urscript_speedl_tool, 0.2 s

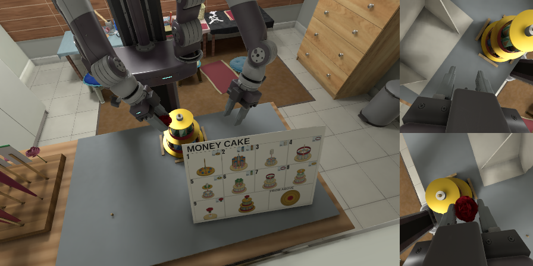R -136 490 411, 45 89 0, 1 -1 -100, 45. L 98 508 440, -28 94 -20, -58 0 82, 44. Base. Camera 725, -2 81 59, 100 3 0

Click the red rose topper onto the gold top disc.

speedl(in_tool([0.078, -0.141, 0.008, 0.00, 0.00, 0.00]), a=5) # right
rq_move(133) # right
speedl(in_tool([-0.002, -0.001, 0.000, 0.00, 0.00, 0.00]), a=5) # left
rq_move(136) # left
set_base([0.000, 0.000, 0.00])
